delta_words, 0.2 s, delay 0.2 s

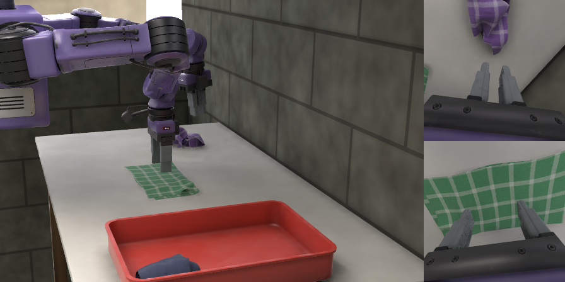R -132 502 1561, -1 100 -1, -35 1 94, 74. L -41 427 1866, 10 99 4, 79 -10 61, 20. Base. Camera 550, 0 27 96, 100 -1 0

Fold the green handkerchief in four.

R down 39 tipaway 0 L right 1 tipaway 0 B500500500
